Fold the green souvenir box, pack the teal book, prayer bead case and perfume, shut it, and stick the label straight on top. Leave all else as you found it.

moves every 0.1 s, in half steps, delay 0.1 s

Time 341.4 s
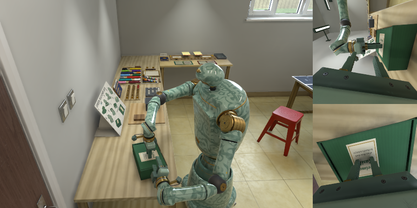C530 R488730484500600499472501596030e506669554 L498706452479500598470595493050e576723425

R500440523
R500434547
R500446570
R499460587502502499540
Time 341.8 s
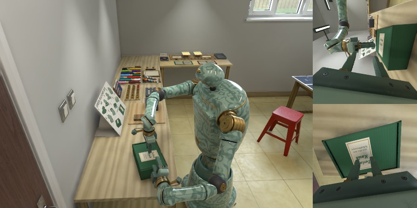C530 R488720489500600500472500596030e503662559 L498706452479500598470595493050e576723425

R498468594
R498468594
R498468594501500497500
R498468596
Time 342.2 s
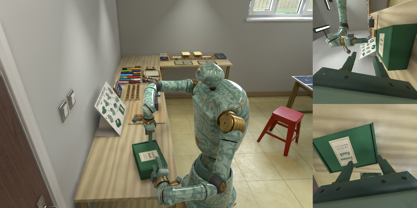C530 R488712508499600500473500596070e498656578 L498706452479500598470595493050e576723425

R498468596
R499470592
R500474572
R501482551
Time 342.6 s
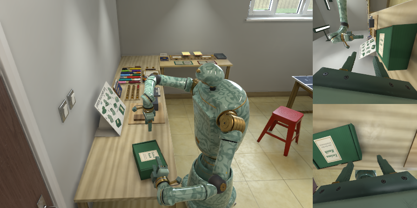C530 R487706527499600499473500596070e498651598 L498706452479500598470595493050e576723425

R501490527
R500498511
hold
hold
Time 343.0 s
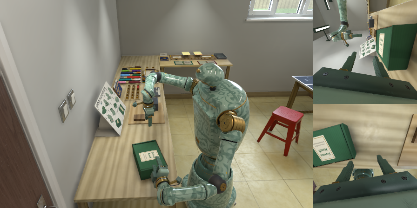C530 R487703534500600500472500596070e500649604 L498706452479500598470595493050e576723425

hold
hold
hold
hold
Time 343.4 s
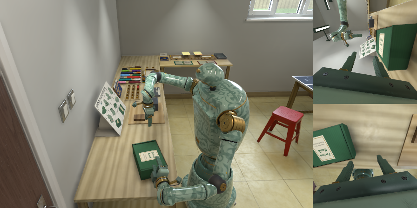C530 R487703534500600500473500596070e499649604 L498706452479500598470595493050e576723425

hold
hold
hold
hold
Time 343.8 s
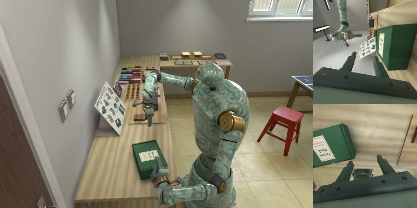C530 R487703534500600500473500596070e499649604 L498706452479500598470595493050e576723425

done
